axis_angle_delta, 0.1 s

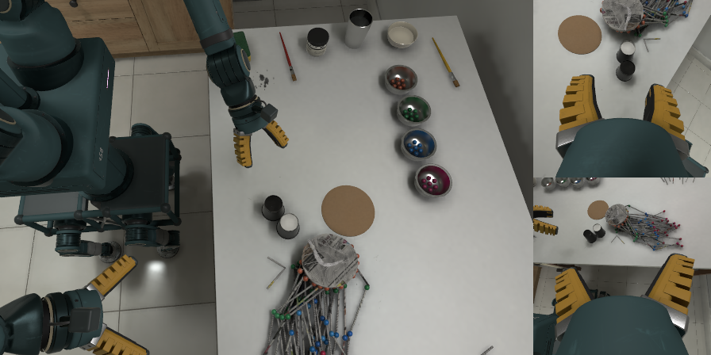R 350 -478 335, 72 12 -68, 16 -99 0, 87. L 555 -168 173, 30 -61 -74, -88 -48 4, 65. Camera 527 -518 896, 4 37 -93, 100 -9 1

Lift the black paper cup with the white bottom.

right position: 0.0 0.0 0.0
left position: 1.7 -4.0 -2.7; rotation: 0.81 0.09 -0.58 4.3; gripper: 6.0
